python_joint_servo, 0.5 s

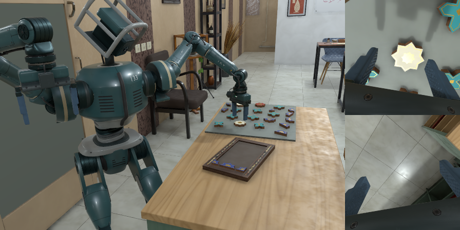R joints -25 135 46 93 -49 99 -147, 412 -290 1154, 0 0 -100, 0 100 0, 110. L joints 45 133 -86 105 -65 54 -126, 110 627 868, 1 1 -100, -100 3 -1, 75. Torso joints 328. Base. Camera 1202 -369 1384, -83 46 -32, 50 87 -5
right.servo_j([-0.432, 2.348, 0.811, 1.620, -0.859, 1.720, -2.560])
right.gripper.move(0.110)
left.servo_j([0.785, 2.318, -1.500, 1.838, -1.142, 0.943, -2.202])
left.gripper.move(0.075)
torso.move(0.328)
base.move(0.000, 0.000, 0.000)

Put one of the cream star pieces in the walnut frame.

left.servo_j([0.802, 2.297, -1.561, 1.777, -1.128, 0.920, -2.215])
